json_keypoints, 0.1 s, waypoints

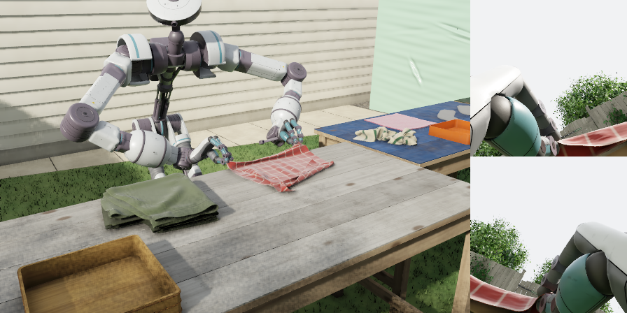R 674 -40 842, 92 29 -26, 25 7 96, 0, tips 21 39 153, 29 53 151, 7 51 149. L 669 304 853, 95 -19 -26, -26 5 -97, 0, tips 19 -40 153, 29 -52 151, 7 -55 151. Base. Camera 2004 -803 1383, -81 48 -33, 52 86 -2
{"right": {"points": [563.9, -74.6, 873.4, 671.8, -40.2, 832.2, 676.9, -38.9, 851.5], "thumb": [21.3, 38.8, 152.8], "index": [29.0, 52.9, 151.3], "middle": [7.1, 51.4, 149.3]}, "left": {"points": [555.7, 326.5, 884.6, 666.7, 304.3, 843.5, 671.8, 303.3, 862.8], "thumb": [19.0, -40.1, 153.3], "index": [28.8, -51.9, 150.9], "middle": [7.2, -55.4, 151.5]}, "base": [0.0, 0.0, 0.000]}

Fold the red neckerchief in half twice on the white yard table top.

{"right": {"points": [565.6, -74.5, 871.9, 673.4, -40.2, 830.4, 678.5, -38.9, 849.7], "thumb": [24.9, 65.4, 142.3], "index": [28.7, 41.8, 145.5], "middle": [6.9, 50.8, 148.8]}, "left": {"points": [557.1, 326.9, 882.9, 667.9, 304.7, 841.5, 673.1, 303.7, 860.7], "thumb": [25.1, -72.1, 140.9], "index": [28.5, -40.9, 145.4], "middle": [6.6, -50.7, 149.8]}, "base": [0.1, 0.0, 0.000]}
